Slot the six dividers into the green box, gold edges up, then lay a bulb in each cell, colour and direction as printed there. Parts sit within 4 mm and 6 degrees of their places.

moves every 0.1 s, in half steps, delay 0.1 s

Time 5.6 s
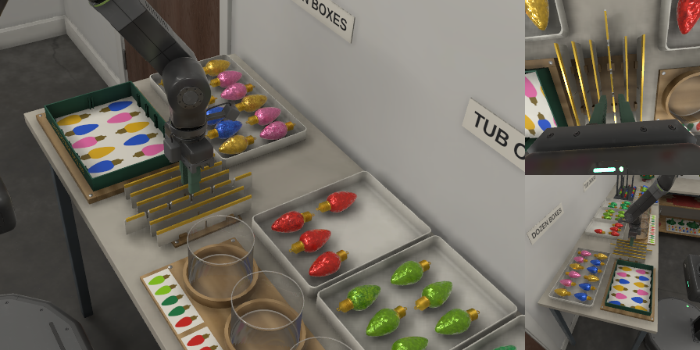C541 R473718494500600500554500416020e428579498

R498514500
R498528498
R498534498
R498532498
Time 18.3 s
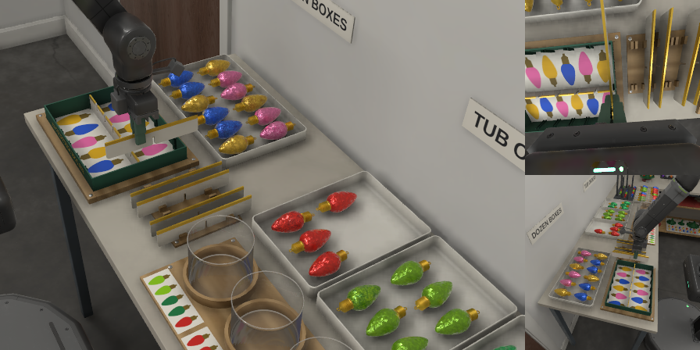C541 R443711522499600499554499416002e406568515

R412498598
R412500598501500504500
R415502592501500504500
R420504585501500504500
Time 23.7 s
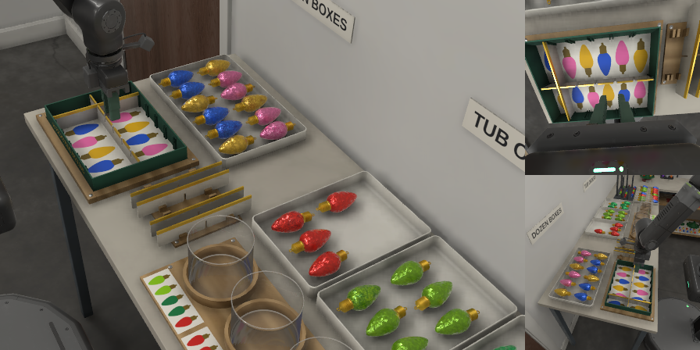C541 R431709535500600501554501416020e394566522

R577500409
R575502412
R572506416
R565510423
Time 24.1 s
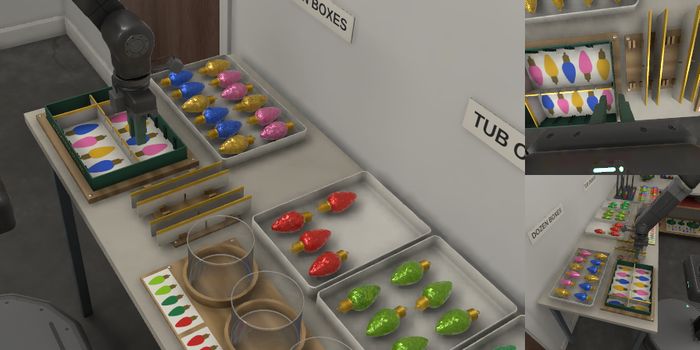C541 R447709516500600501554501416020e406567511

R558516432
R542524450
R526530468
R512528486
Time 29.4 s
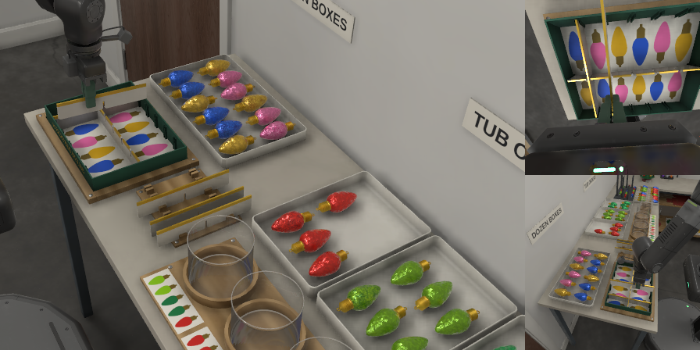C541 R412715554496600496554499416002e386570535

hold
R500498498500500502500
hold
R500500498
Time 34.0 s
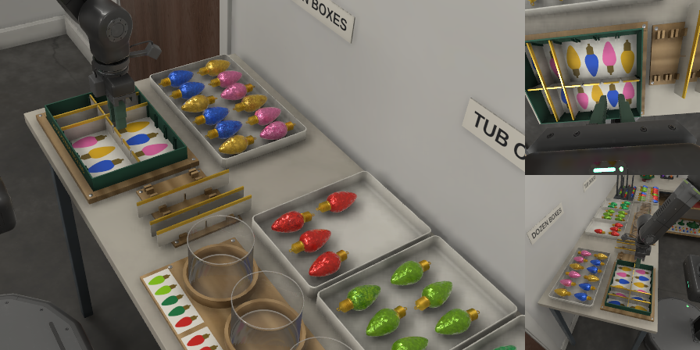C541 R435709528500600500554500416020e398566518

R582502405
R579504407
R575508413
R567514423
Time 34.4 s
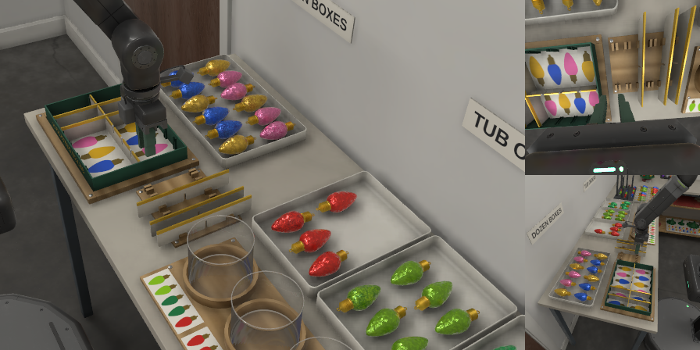C541 R453710508500600501554501416020e410568506

R551524441
R535532459
R517530480
R505524493
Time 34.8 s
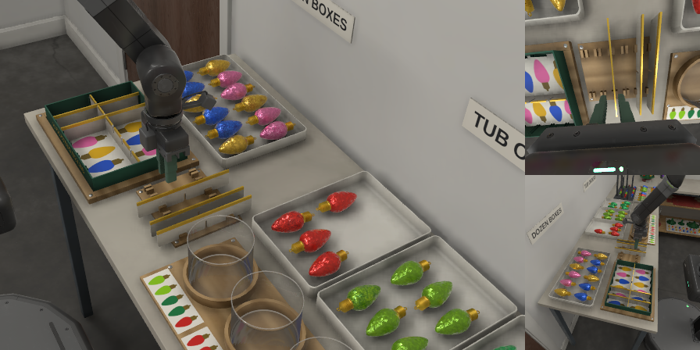C541 R463715496500600500554500416020e421573500

R498516500
R498508500
R498504500
hold
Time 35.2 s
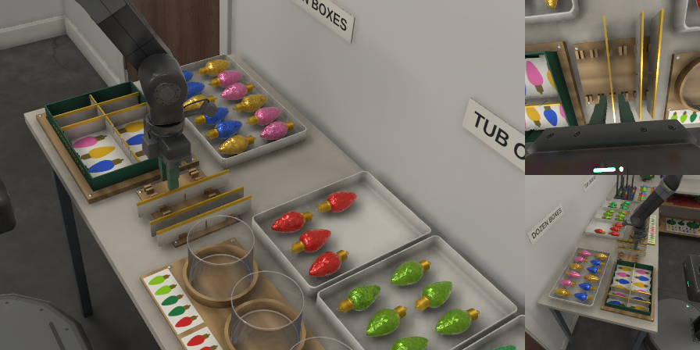C541 R463718496500600500554500416020e424576500

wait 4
R496498501
hold
R498498500
hold
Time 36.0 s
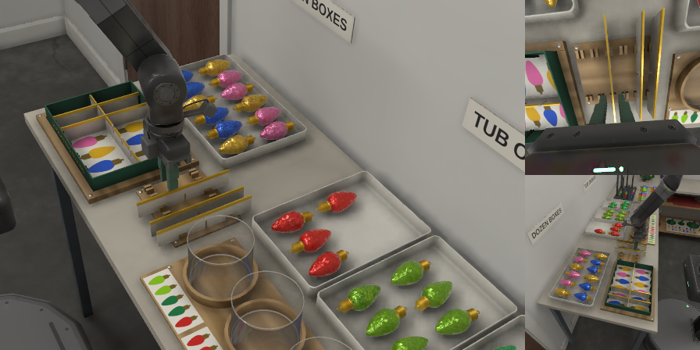C541 R463719496500600500554500416020e424576500

hold
R498514500
R498528500
R500534500
R500534500
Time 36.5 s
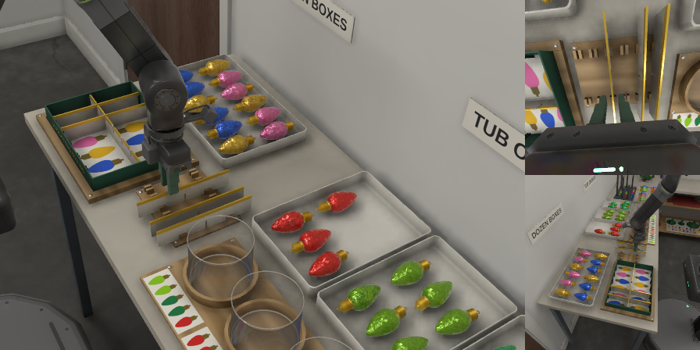C541 R463723496500600500554500416020e426578501

R498530500
R498524500
R498512500
hold
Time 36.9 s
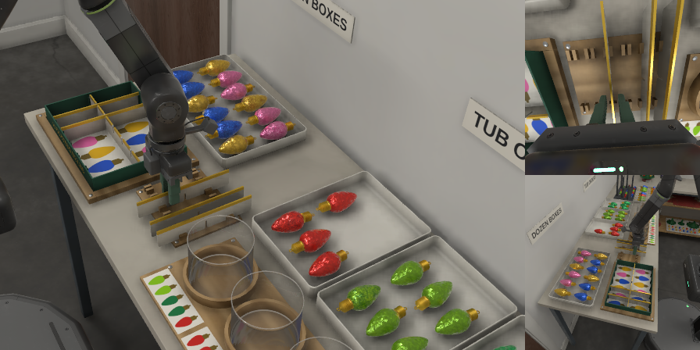C541 R463728496500600500554500416020e431583503

hold
R498498500500500500480
hold
hold
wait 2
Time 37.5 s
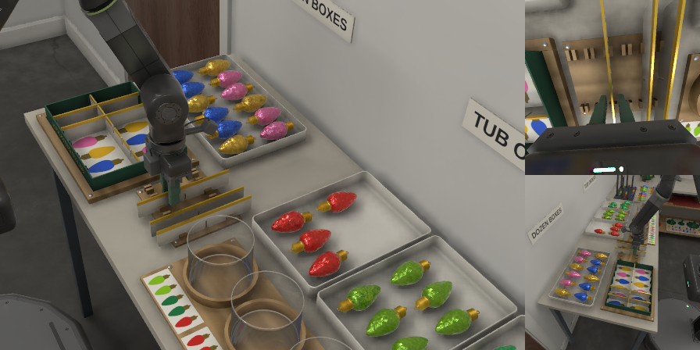C541 R463729496500600500554500416019e431583503

hold
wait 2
R498484498
R498468498
R498450500
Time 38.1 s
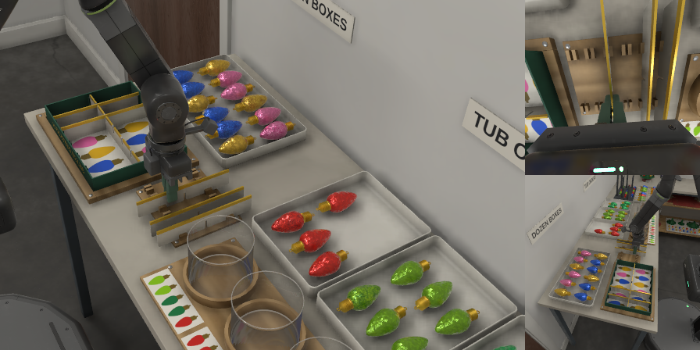C541 R463728496500600500554500416002e431583503

R496440503
R482442516
R466450535500500502500
R447464557
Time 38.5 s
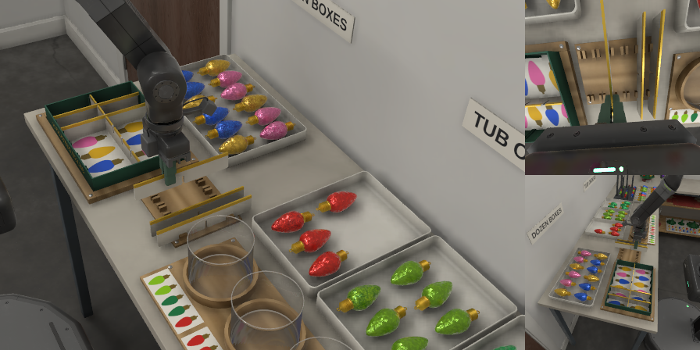C541 R463718496500600500554500416002e422574501

R429478576498500502500
R420488585498500502500
R416494586499500504500
R418498585
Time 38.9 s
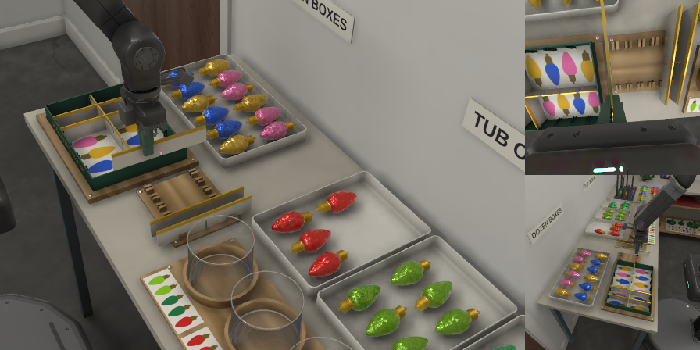C541 R448711513499600498554499416002e410568509

R420500585501500504500
R424502581501500504500
R429504574
R440506562500500502500
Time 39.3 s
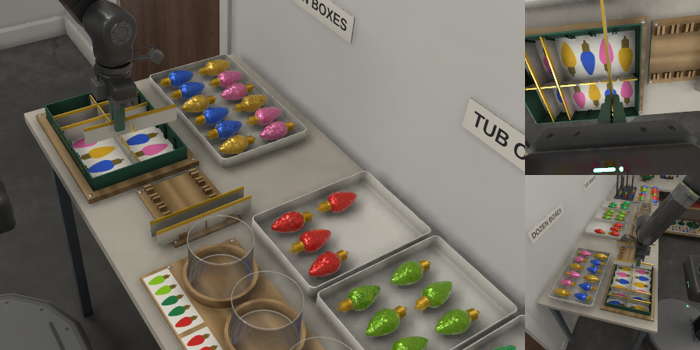C541 R431711531497600497554500416002e399567521

R448510553498500502500
R464518537
R479520523
R491512509502500502500
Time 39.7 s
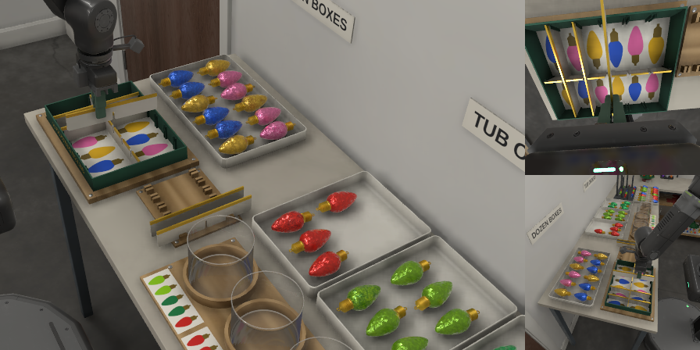C541 R420714543496600496554499416002e392569529

hold
hold
hold
R500500498
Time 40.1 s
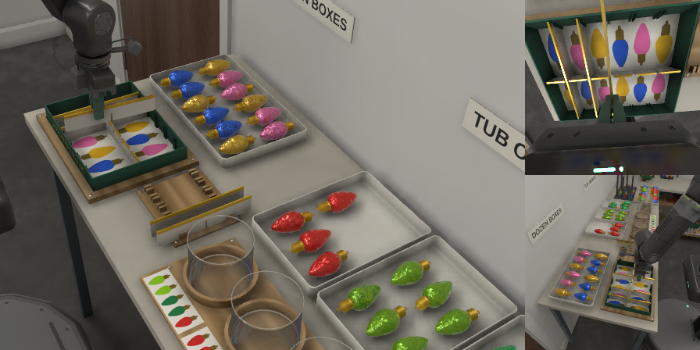C541 R419715544495600497554500416002e392570531

hold
hold
R502500498
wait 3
R498508498
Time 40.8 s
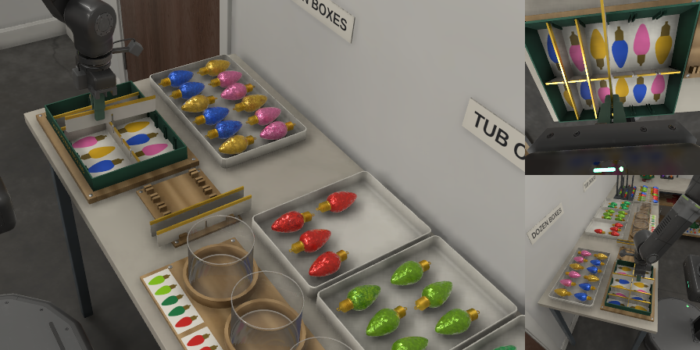C541 R419716544495600497554500416002e393570531

R498516498
R502518498
R504514499
R502516500502500498500
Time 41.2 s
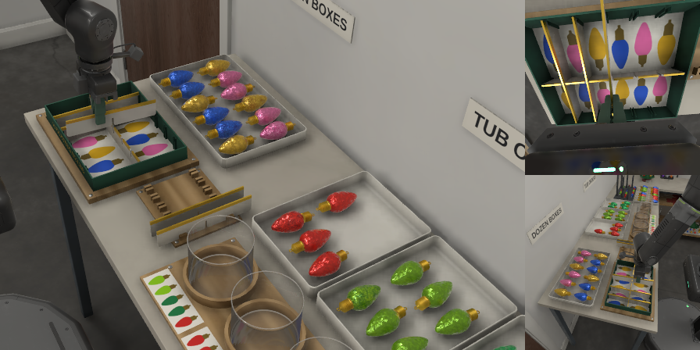C541 R419719544495600497554500416002e394572533

R498520498503500496500
R496524499503500494500
R498528498503500494500
R497528496503500496500
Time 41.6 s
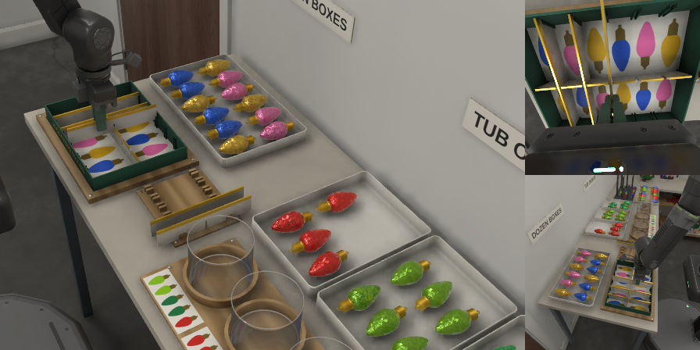C541 R419724544498600499554500416002e396575537

R497526496
R500520498502500498500
R500514498
hold
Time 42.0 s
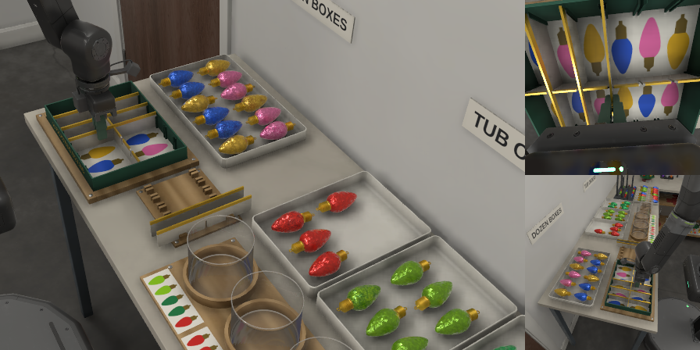C541 R419729544500600500554500416002e398580541

hold
hold
R500500498500500500518
hold
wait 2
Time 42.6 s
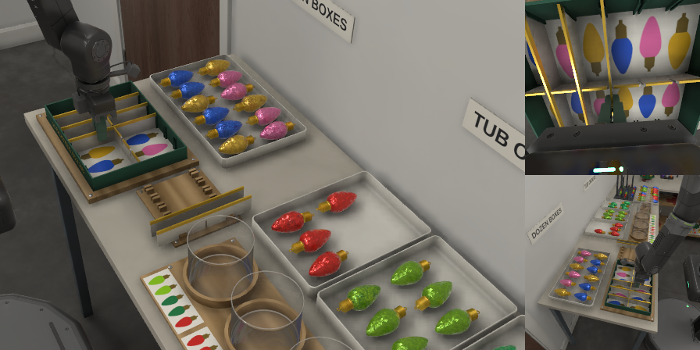C541 R419730544500600500554500416002e398581542

hold
hold
R498492500
R498480500
R500466498
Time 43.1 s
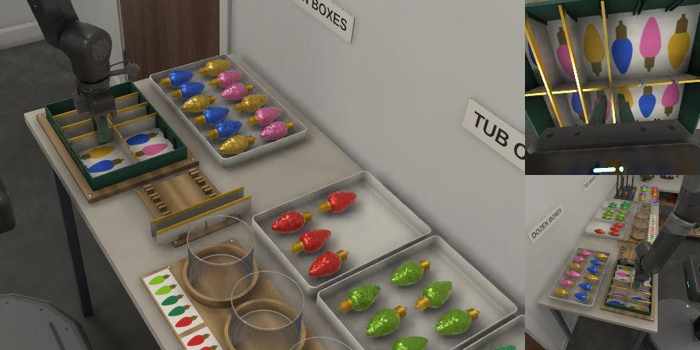C541 R419729544500600500554500416020e398580542

R500452498
R508440487
R524430467
R545438442
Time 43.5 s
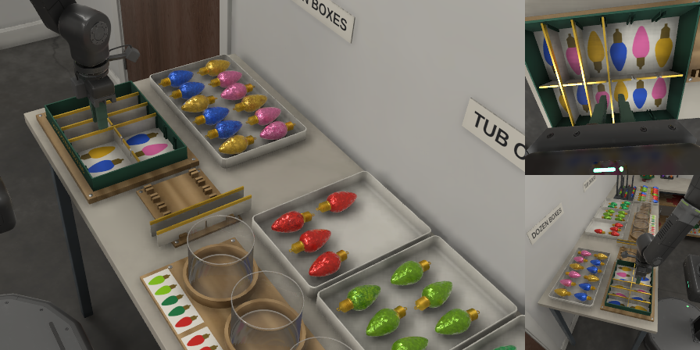C541 R421718542500600500554500416020e394572534

R566458421
R579478409
R584490402
R586498400
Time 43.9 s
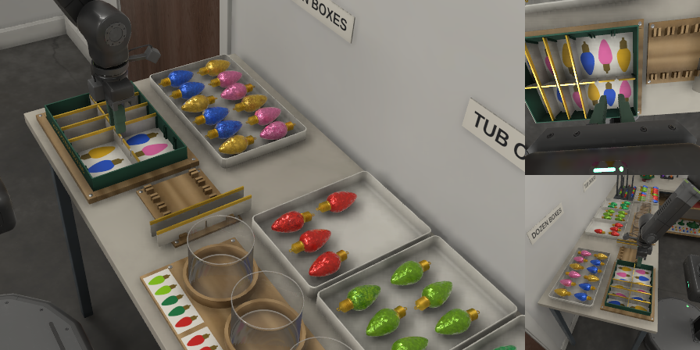C541 R435709525500600501554501416020e398566517

R585500398
R586502400
R584502402
R581506407
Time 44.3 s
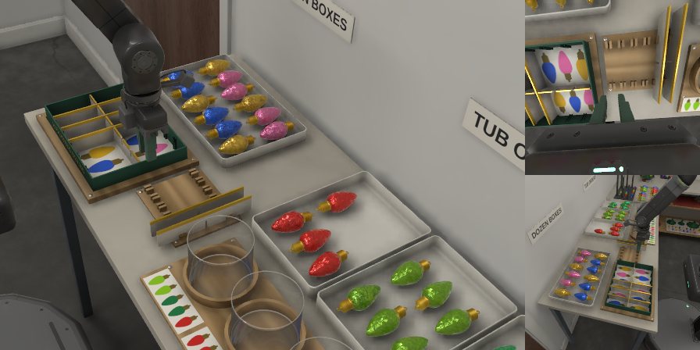C541 R454709503500600501554501416020e411567504

R573510414
R561518427
R545528446
R528532466
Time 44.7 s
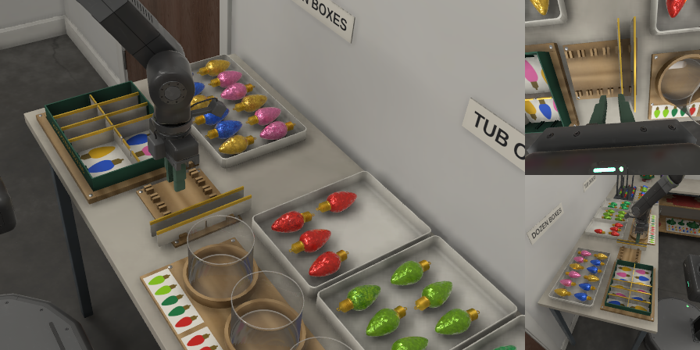C541 R469712486500600501554501416020e422572493

R510530487
R500520498
R498512500
hold
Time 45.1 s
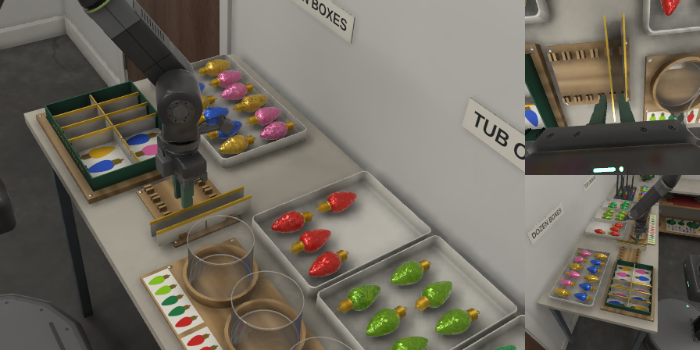C541 R471718483500600500554500416020e428577492

hold
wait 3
R496498503
hold
R496498503
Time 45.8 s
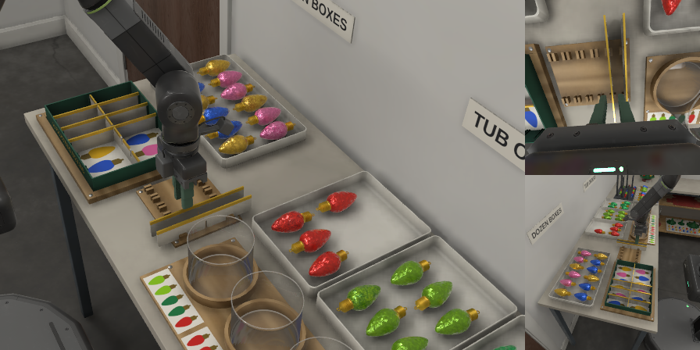C541 R471718483500600500554500416020e429578492

hold
hold
R498514500
R498528500
R500534500
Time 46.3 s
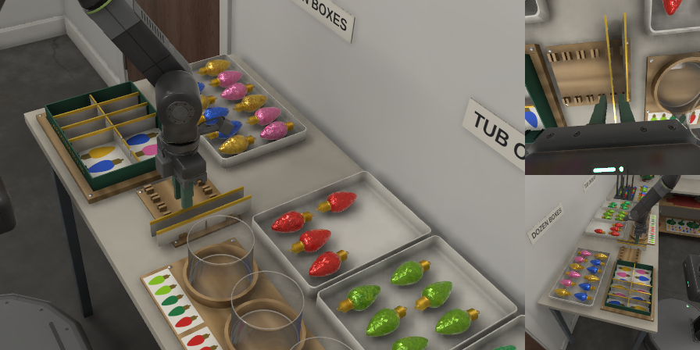C541 R471720483500600500554500416020e429579492

R500532500
R498530500
R498524500
R498512500
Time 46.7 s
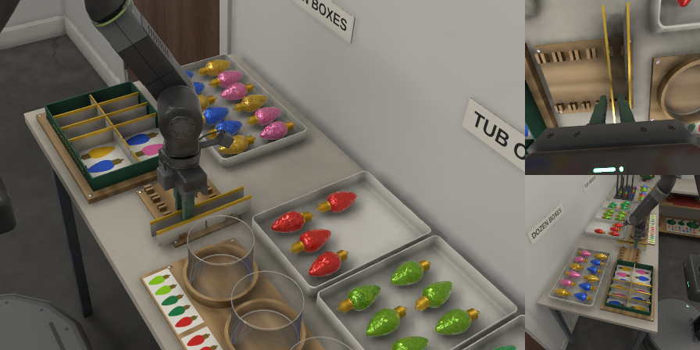C541 R471727483500600500554500416020e434584493

hold
hold
R496500501500500500480
hold
R498498500
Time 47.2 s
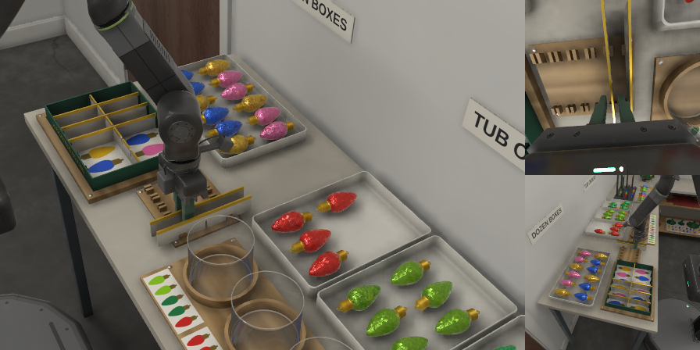C541 R471729483500600500554500416020e436585493

hold
hold
hold
hold
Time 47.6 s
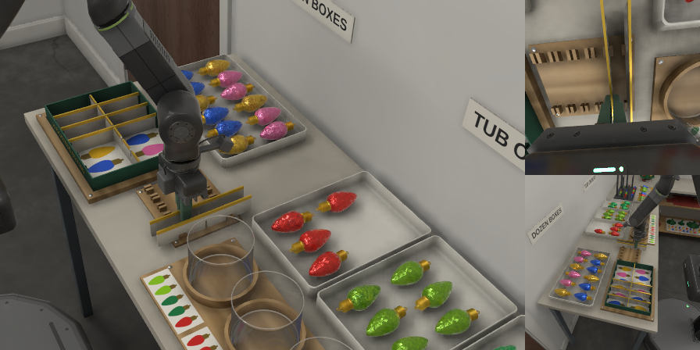C541 R471729483500600500554500416002e436585493

hold
R498484500
R498468500
R498450500
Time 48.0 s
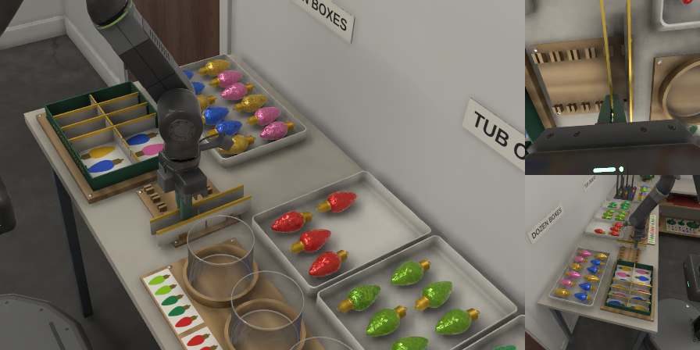C541 R471727483500600500554500416002e435584493

R494440503
R482440518
R464448537
R443464560498500502500
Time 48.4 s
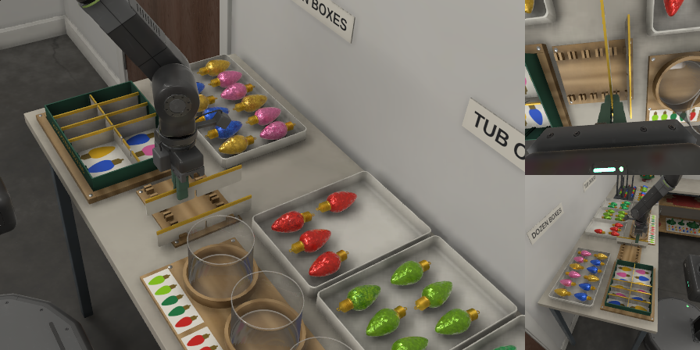C541 R469715486500600500554500416002e426576493

R428478578
R419488589498500502500
R415494590499500504500
R415498590499500504500
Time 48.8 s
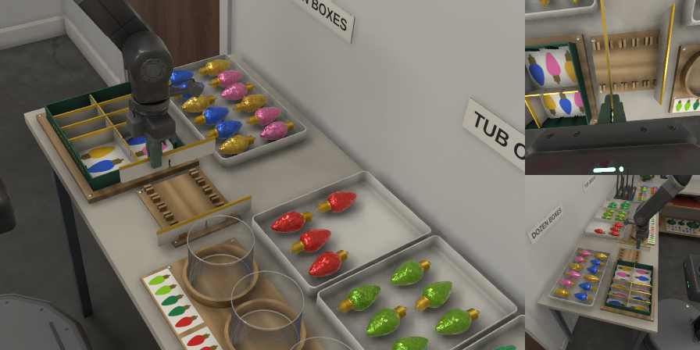C541 R453711503499600498554499416002e415569502

R417500590
R420502585501500504500
R427504576501500504500
R436506567
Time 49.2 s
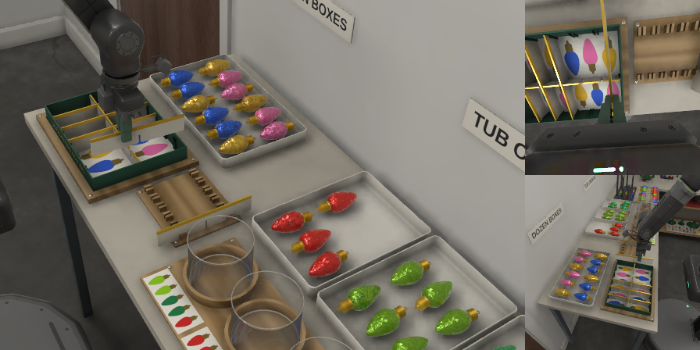C541 R436711522496600497554499416002e404567515

R445510558500500502500
R461518539
R479522523500500502500
R491514509
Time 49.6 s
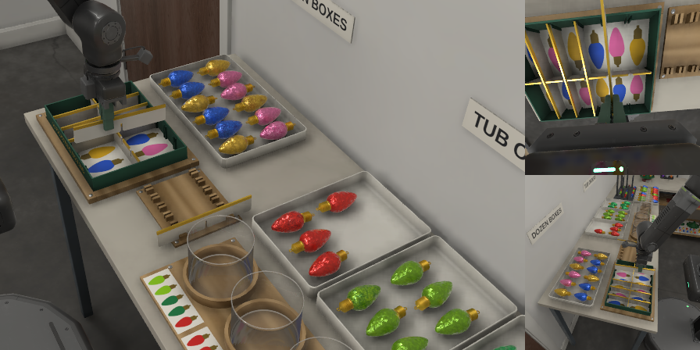C541 R426714533495600496554499416002e398568524

hold
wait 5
R500498498
hold
R500500498
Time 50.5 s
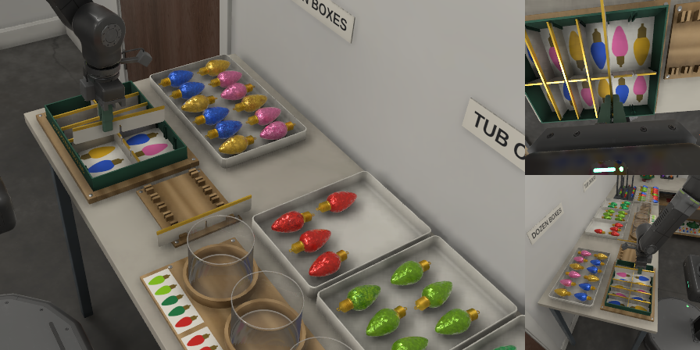C541 R425715534495600497554500416002e398570526

R500500498
hold
R500504498
R500514498
R500518500
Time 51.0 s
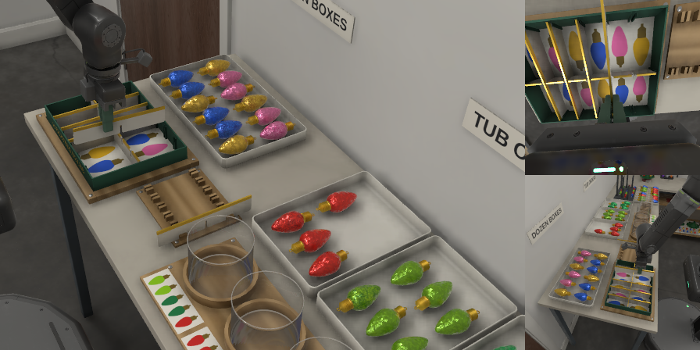C541 R426715534495600497554500416002e399570526

R502516502
R502514500
R500516498502500498500
R498522498503500494500
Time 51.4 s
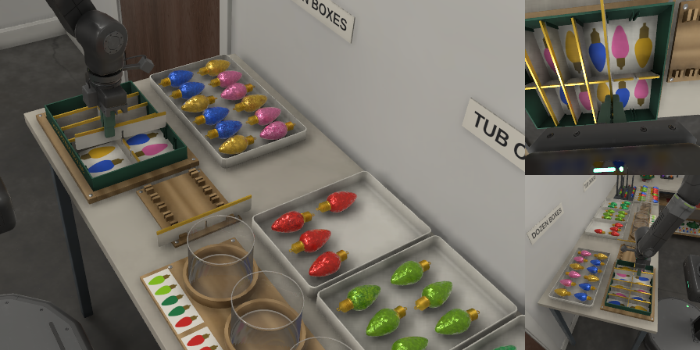C541 R426720534495600497554500416002e401573529

R496528499505500493500
R498530498505500493500
R498528498
R498524498
